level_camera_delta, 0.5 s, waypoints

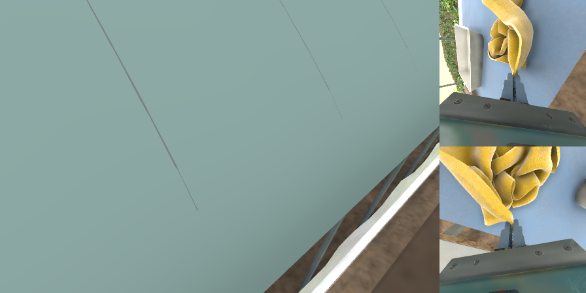R -612 984 659, 9 100 -3, 97 -9 -23, 4. L -597 977 888, 46 70 -55, -44 72 54, 3. Base. Camera 1065, 1 66 75, 100 -2 0

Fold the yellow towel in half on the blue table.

R494433512493511477496 L522438510497500499497 B500500500
